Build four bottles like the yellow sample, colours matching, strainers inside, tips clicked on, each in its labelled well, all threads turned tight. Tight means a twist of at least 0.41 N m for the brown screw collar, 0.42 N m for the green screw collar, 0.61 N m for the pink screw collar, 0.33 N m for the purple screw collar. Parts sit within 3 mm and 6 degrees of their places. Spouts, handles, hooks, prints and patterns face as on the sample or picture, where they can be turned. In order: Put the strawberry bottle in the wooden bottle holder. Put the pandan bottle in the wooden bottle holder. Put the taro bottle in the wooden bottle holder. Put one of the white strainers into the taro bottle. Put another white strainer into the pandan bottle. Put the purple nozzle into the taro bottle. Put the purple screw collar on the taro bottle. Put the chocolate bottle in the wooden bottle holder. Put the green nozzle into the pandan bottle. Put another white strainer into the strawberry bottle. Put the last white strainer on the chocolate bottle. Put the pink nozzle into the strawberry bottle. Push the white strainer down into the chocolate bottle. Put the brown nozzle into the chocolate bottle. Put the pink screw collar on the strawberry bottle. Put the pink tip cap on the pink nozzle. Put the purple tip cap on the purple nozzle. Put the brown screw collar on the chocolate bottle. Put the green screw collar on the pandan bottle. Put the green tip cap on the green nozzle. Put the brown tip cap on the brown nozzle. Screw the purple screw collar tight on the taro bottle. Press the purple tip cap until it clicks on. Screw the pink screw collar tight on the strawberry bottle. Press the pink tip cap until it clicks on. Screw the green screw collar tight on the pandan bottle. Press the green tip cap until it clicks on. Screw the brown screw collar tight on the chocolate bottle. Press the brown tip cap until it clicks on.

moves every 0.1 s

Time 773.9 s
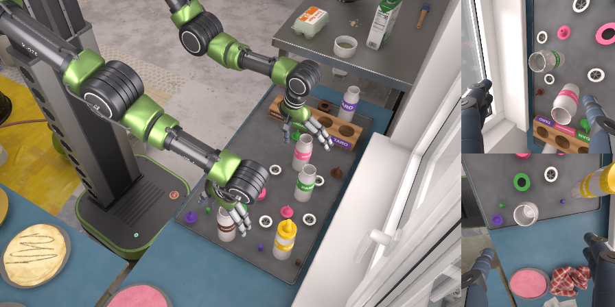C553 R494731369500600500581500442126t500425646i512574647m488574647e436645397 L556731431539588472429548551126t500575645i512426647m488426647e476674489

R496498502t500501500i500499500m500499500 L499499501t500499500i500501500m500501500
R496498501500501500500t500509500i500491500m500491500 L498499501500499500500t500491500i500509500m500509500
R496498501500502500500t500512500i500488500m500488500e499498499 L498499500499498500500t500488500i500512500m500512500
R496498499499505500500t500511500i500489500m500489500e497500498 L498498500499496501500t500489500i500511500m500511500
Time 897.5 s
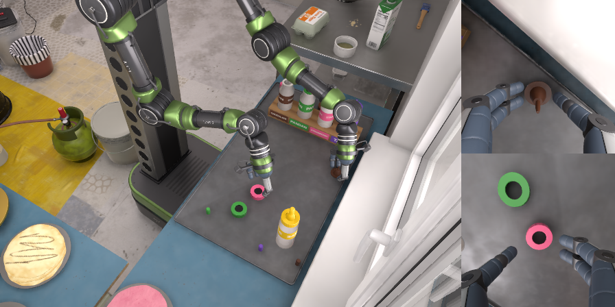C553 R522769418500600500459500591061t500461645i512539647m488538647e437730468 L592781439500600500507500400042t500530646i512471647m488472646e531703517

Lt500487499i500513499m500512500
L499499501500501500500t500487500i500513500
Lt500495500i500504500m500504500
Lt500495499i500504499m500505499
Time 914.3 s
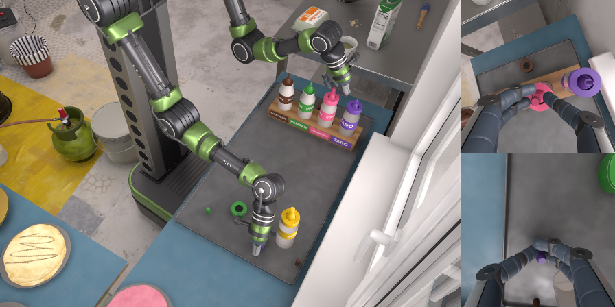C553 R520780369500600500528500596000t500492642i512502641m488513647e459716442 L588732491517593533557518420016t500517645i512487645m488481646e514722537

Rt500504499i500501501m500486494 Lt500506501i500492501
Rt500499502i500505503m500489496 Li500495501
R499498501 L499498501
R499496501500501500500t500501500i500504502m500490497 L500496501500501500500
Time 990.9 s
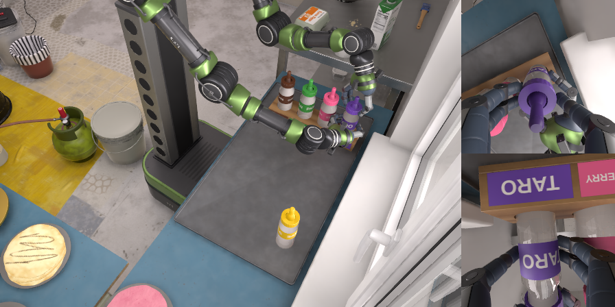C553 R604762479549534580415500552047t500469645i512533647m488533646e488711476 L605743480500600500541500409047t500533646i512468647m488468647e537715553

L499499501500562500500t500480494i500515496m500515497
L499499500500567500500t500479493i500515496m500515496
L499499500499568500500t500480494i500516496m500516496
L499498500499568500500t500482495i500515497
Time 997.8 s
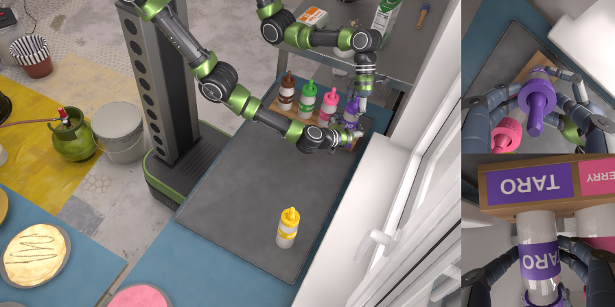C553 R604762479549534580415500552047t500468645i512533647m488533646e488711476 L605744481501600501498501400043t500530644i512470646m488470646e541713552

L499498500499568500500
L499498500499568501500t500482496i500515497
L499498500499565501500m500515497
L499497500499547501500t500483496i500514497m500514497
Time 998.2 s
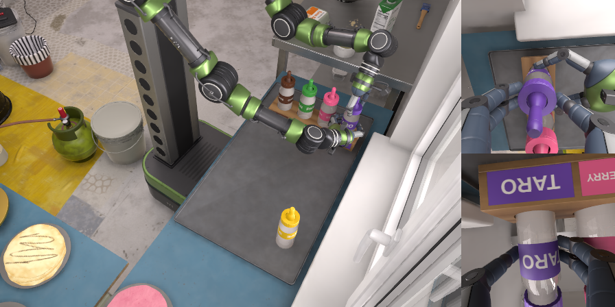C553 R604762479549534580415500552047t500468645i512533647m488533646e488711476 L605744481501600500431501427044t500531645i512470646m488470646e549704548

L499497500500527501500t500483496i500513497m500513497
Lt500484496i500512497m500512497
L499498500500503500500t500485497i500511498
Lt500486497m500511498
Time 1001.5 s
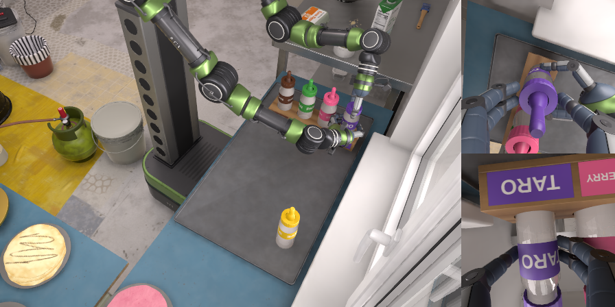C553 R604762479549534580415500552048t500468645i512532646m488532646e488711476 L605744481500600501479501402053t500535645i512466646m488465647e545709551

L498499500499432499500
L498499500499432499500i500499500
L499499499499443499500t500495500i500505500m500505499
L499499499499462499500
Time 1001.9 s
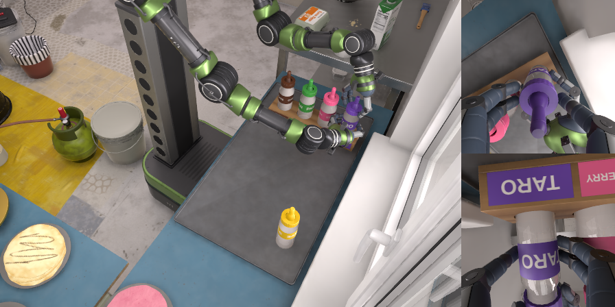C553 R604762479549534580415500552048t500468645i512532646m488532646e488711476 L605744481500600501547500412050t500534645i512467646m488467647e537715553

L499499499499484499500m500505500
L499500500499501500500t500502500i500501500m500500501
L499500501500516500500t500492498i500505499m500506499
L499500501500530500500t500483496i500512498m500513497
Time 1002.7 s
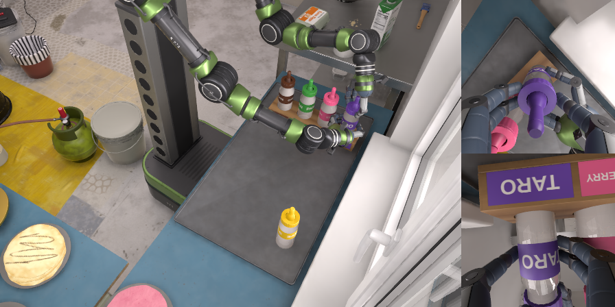C553 R604762479549534580415500552048t500468645i512532646m488532646e488711476 L605745480501600500515500401044t500531645i512470646m488470646e540713553

L499499500500526500500
L499499501500526500500
L499499501499522500500
hold
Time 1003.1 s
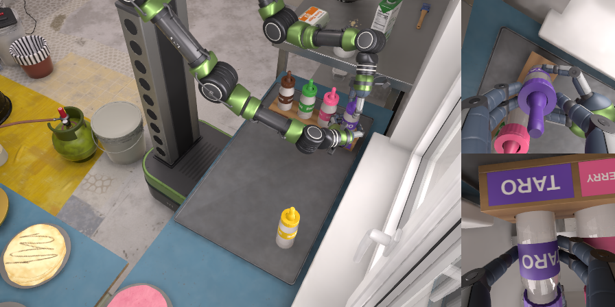C553 R604762479549534580415500552048t500468645i512532646m488532646e488711476 L605745480501600500487500401044t500531645i512470646m488470646e543711552

hold
hold
hold
hold
hold
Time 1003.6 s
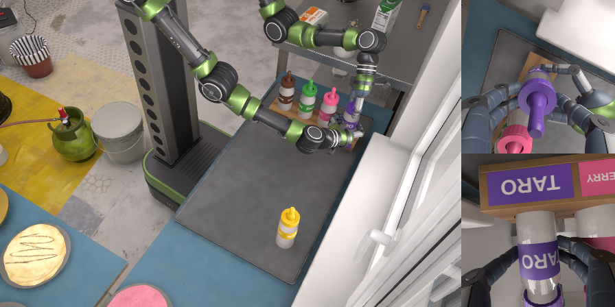C553 R604762479549534580415500552048t500468645i512532646m488532646e488711476 L605745480501600499482499402044t500531645i512470646m488470646e543711552

L499499501501506500500
L499499501501512500500
L499499501500517500500
L499499500500519500500
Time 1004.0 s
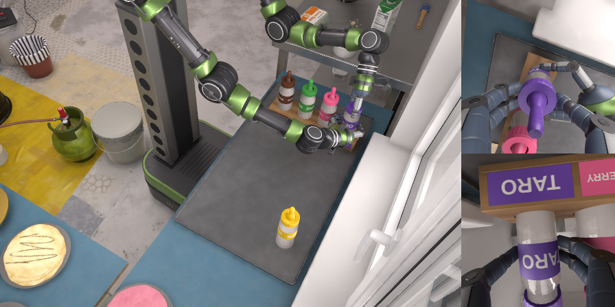C553 R604762479550534580415500553048t500468645i512533647m488532646e488711476 L605745480500600500470500404044t500531645i512470646m488470646e545710551

L499499501500520500500
L499499500500519500500
L499499501500514500500
L499499500500509500500
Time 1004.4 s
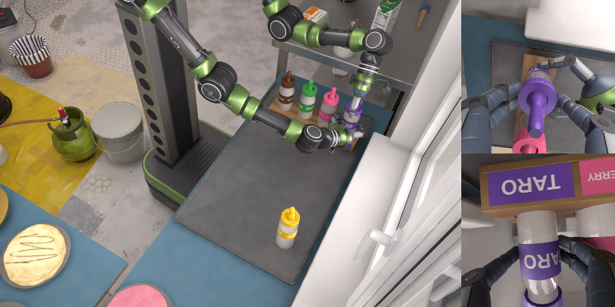C553 R605762479551534579416500554048t500469644i512534647m488533647e487711477 L605745480500600500455500411043t500530644i512470646m488471646e547707550

Ri500478494m500479494
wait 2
Rt500515497i500483496m500484496 Lt500480494i500518496m500515496
Rt500505499i500494499m500494499 L500498501t500482495i500516496m500514497
Rt500499500i500501500m500501500 L500497501500502500500t500483496i500515497m500512497
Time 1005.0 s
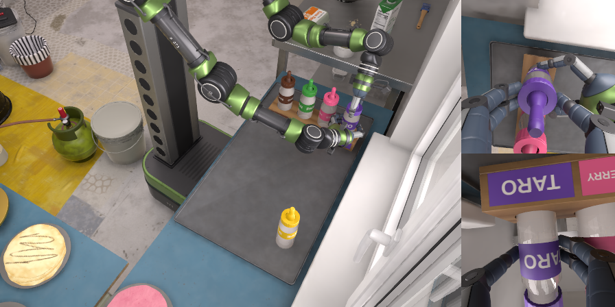C553 R605762479551534579416499554049t500468644i512534647m488534647e487712477 L605745480500600500454500411043t500530645i512470646m488471646e547707550

Rt500498500i500502500m500502500 L499498501500501500500t500484496i500514497
Rt500497500i500503500m500503500 L499498500500501500500t500485496m500512497
Rt500497500i500504500m500504500 L498498500500500500500t500485497i500513497m500512497
R497496498t500494501i500504500m500505500 L499498500500488500500t500486497
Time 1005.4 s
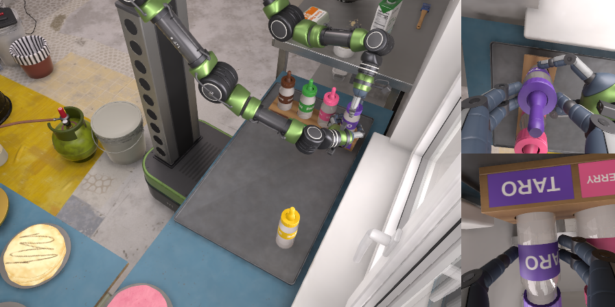C553 R604762479549534580415500553056t500464644i512538648m488536647e488711476 L605744480500600500454500411044t500531645i512470646m488470646e547707550

R494495494t500493501i500503499 L499498500500474500500
R489492485t500495501i500501499m500502500 L499499501500462500500m500511498
R484489478t500498500 L498499501499459500500
R479485469 L498499500499469500500
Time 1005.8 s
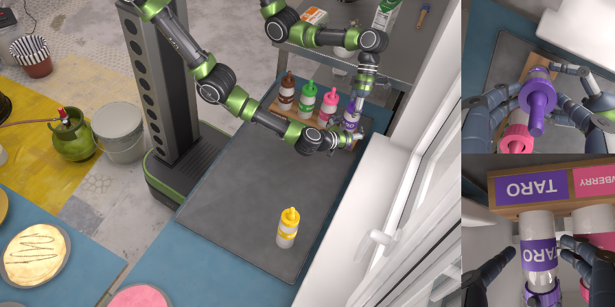C553 R602760475549534580415500552064t500459645i512540647m488540647e486712475 L605744481500600500485500401044t500531645i512470646m488470646e543711552

R477483465 L498499500499482499500
R479484467
R484488475
R489493485 L499499500500500500500
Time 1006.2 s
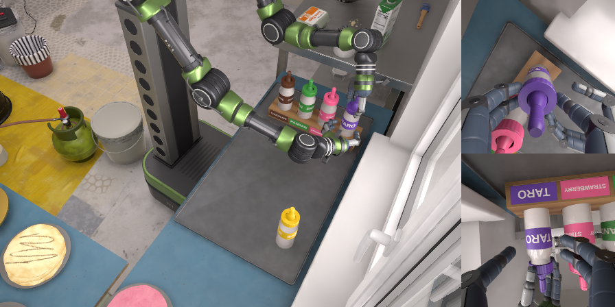C553 R596756465549534580415500552064t500459645i512540647m488540647e481714472 L605744480501600500501500400044t500531645i512470646m488470646e541712553

L499499501
Lt500487497i500512497
hold
hold
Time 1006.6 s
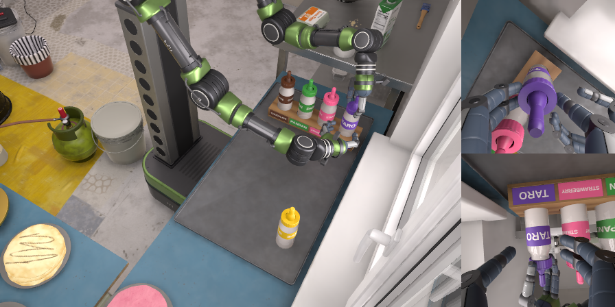C553 R594755463549534580415500552064t500459645i512540647m488540647e480714472 L605744480500600500501500400044t500531645i512470646m488470646e541712553

Lt500486497
Lt500490498i500509498m500508498
Lt500497500i500503500m500503500
L499500501t500501500i500499500m500499500
L499501501t500502500i500498500m500498500
Lt500503500i500497500m500497500
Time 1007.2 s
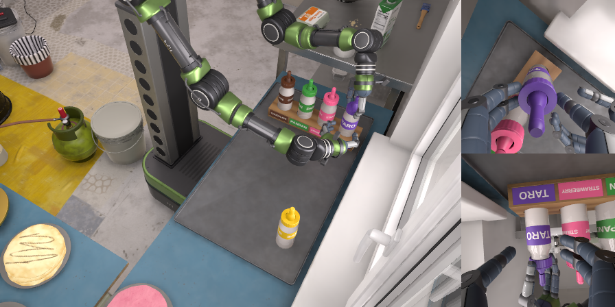C553 R594755463549534580415500552064t500459645i512540647m488540647e480714472 L605744480500600500501500400048t500533645i512468647m488469647e541712553

L499501500t500504500i500496500m500496500
L499502500t500508500i500492500m500491500
L499505500
L499510501
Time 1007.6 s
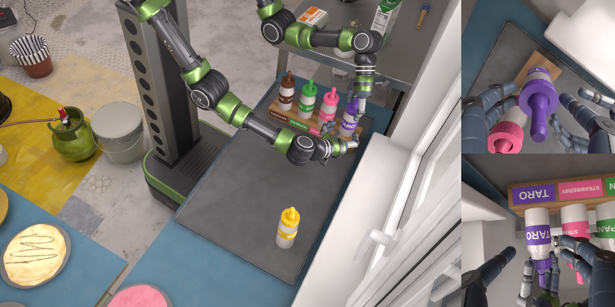C553 R594755463549534580415500552064t500459645i512540647m488540647e480714472 L605746480500600500501500400062t500540645i512461647m488461647e541712553

L499518501m500498500
L500524501
L500525501
L499523501
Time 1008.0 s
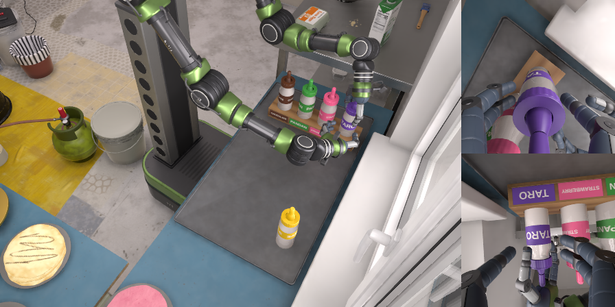C553 R594755463549534580415500552064t500459645i512540647m488540647e480714472 L605753480500600500501500400064t500541645i512460646m488460647e540713554

L499520501
L499518501
L498518502
L498519502
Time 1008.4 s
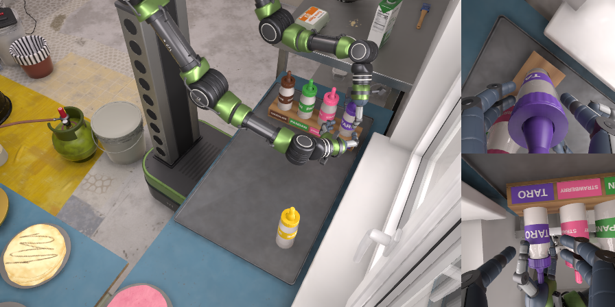C553 R594755463549534580415500552064t500459645i512540647m488540647e480714471 L605755480501600498501498400064t500541645i512460646m488460647e540714554

hold
L498519502
L498517503
L498512503
L497503503
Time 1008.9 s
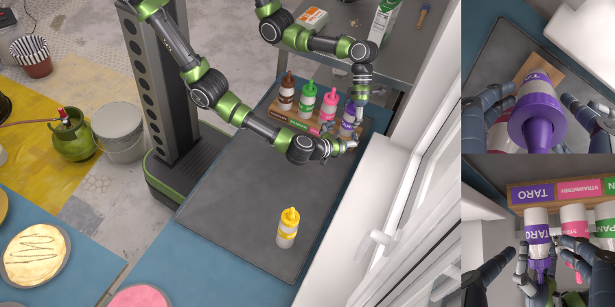C553 R594755463549534580415500552064t500459645i512540647m488540647e481714471 L605755480501600498501498400064t500541645i512460646m488460647e540713554

R501500500 L498492503
L498475502
L498457502
L498440501
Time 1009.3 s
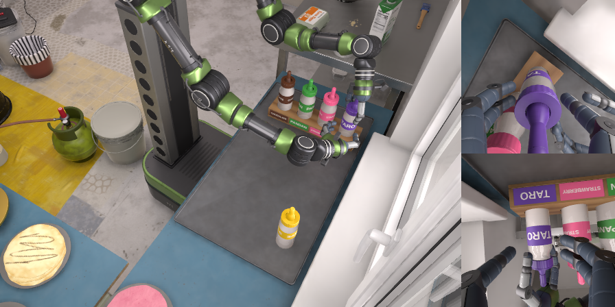C553 R595755463549534580415500552064t500459645i512540647m488540647e481714471 L605750480500600500501500400064t500541645i512460646m488460647e541713553

L497435502
L498438501
L499447501
L500460500
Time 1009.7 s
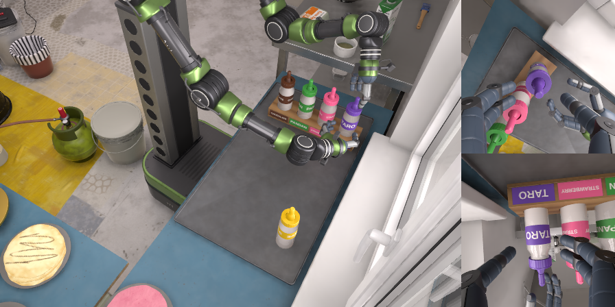C553 R594755463549534580415500552064t500459645i512540647m488540647e480714472 L605728480501600499501499400065t500541645i512460646m488460647e544709550

L499472501
L499484501
hold
hold
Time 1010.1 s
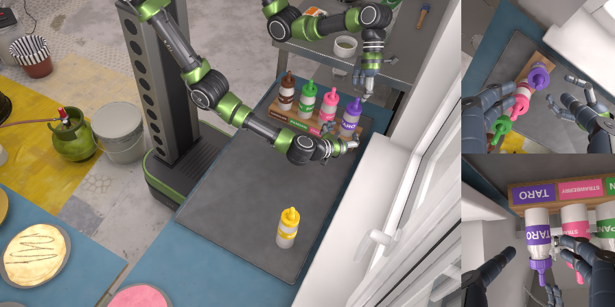C553 R594755463549534580415500552064t500459645i512540647m488540647e480714472 L605723480500600500501500400065t500541645i512460646m488460647e546707549

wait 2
R499497501 L499497500
R499490501e503489498 L499490501e501490499
R499481501e503480498 L499481501e501481499
R499471501e502472498 L499472501e501472499
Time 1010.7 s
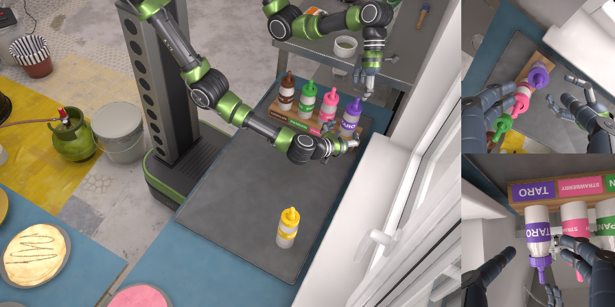C553 R595753463549534580415500552064t500459645i512540647m488540647e480712472 L605720480500600500501500400065t500541645i512460646m488460647e546705548

R499467501e502470499 L499468501e502469498
R498466501e501470499 L498467501e502469498
R499471501e503469498 L499471501e501470499
R499480500e504472497 L499480500e500475500
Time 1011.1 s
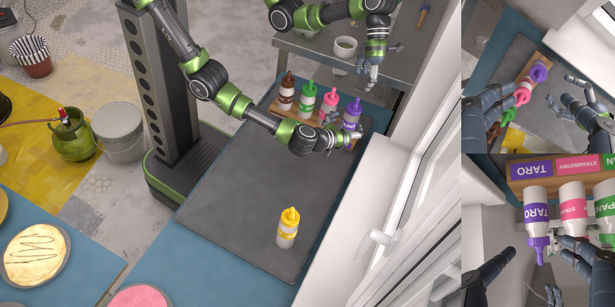C553 R594744463549534580415500552064t500459645i512540647m488540647e480703472 L605712481500600500501500400065t500541645i512460646m488460647e547695548

hold
hold
hold
hold
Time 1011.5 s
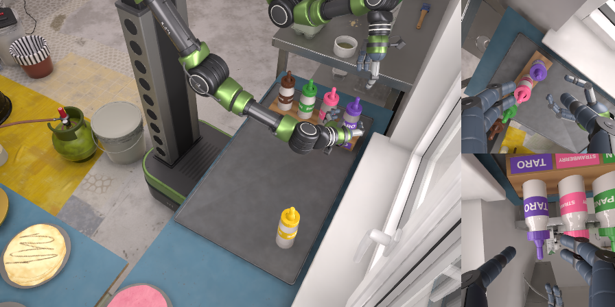C553 R595740463549534580415500552064t500459645i512540647m488540647e480699471 L605708480500600500501500400065t500541645i512460646m488460647e546692548

R494503504501500499500 L496501503500497500500t500499500i500501500
R488509507 L491505506500494500500t500495500i500504500m500503500
R476520513504500497500 L483513510500488500500t500499500i500501500m500501500
R466529517505500496500 L476520514500483500500t500494500i500504500m500505500
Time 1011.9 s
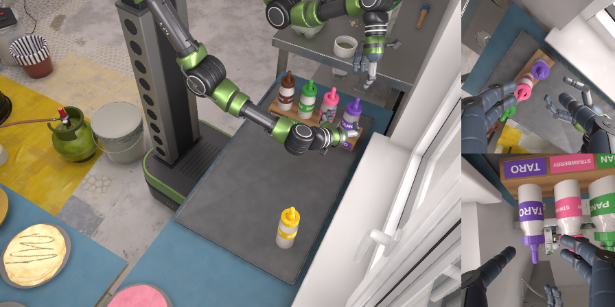C553 R591744465549531581415500552064t500459645i512540647m488540647e478701473 L602711482500600500509500400060t500539645i512462646m488461647e544694550

R458538522507500495500 L470526517500478500500t500501500i500499500m500501500
R457539522507500495500 L468529519500475500500i500499500
R464533519507500496500 L467529519500475500500i500499500m500499500
R474523513 L470528518500476500500
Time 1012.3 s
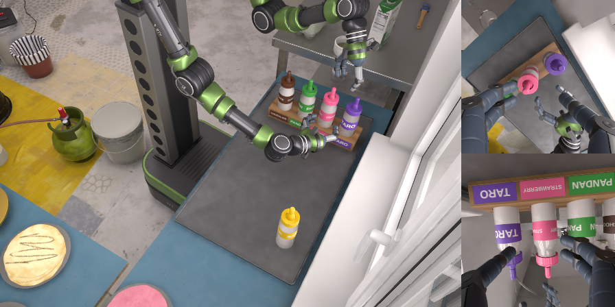C553 R578756472551523583415501552064t500459645i512540647m488540647e469707477 L592720488500600500535500406060t500539645i512462646m488463647e533704557

R486513508 L475522515500481500500
R493506504 L482516511501486500500
hold
L495504503
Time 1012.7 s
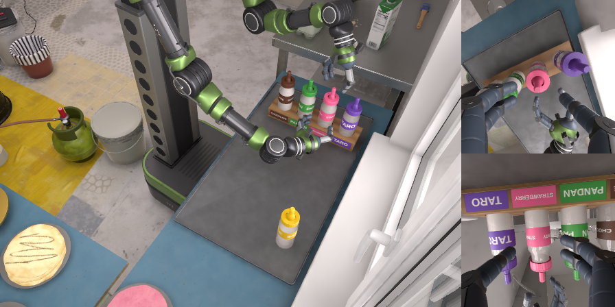C553 R576758473551521583415500552064t500459645i512540647m488540647e467708478 L587725491500600500549500413060t500539645i512462646m488462647e525708562

hold
hold
hold
R503500507 L499504501t500499500i500501500m500501500
R507502514501499500500 L499512501
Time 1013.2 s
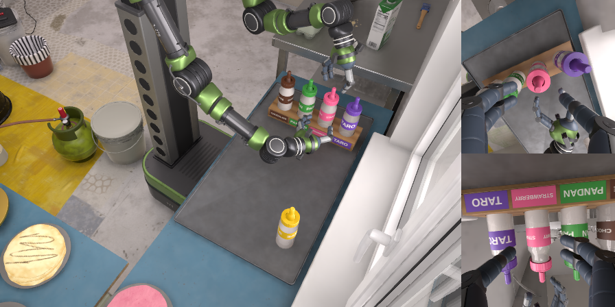C553 R576758473551521583415500552064t500459645i512540647m488540647e467708478 L587725491500600500549500413060t500539645i512462646m488462647e525709562

R514505526 L499524501499500500500
R519506534 L499534501
R521507537 L499538502
R520507535 L500536502
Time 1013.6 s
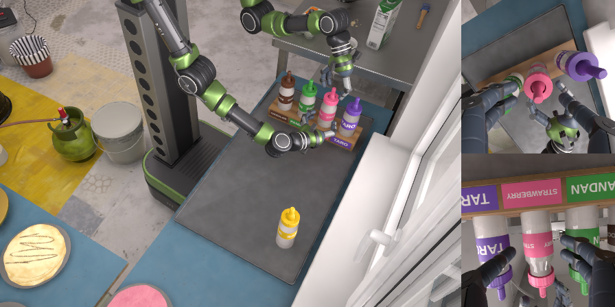C553 R580760481550520584414500551064t500459645i512540647m488540647e471707480 L587733491500600500549500413059t500539645i512462646m488463647e522710565

R515505527 L499528501
R510504520t500504500i500496500m500496499 L499518500t500496500i500504500m500504500
Rt500512500i500488500m500488499 L499509500500501499500t500495500i500505500m500505500
R502500506t500509501i500492500m500492500 L499503500500502499500i500505500m500505500
